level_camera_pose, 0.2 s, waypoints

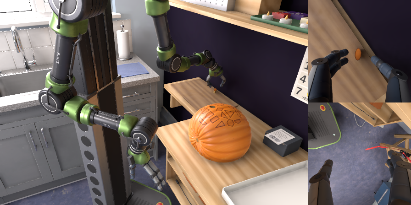R -37 711 603, 24 95 -20, 77 -31 -56, 126, tips 0 -75 146, 12 74 147, -12 74 147. L 414 709 1405, 18 96 23, 95 -10 -31, 54, tips 0 36 146, 12 -35 147, -12 -35 147. Base. Camera 778, 0 52 86, 100 1 0
R491678401524595480577469444126t500500500i500500500m500500500 L604677601518596523595490469054t500500500i500500500m500500500 B500500500

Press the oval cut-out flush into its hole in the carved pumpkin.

L604678601518596523595490469052t500498500i500502500m500502500
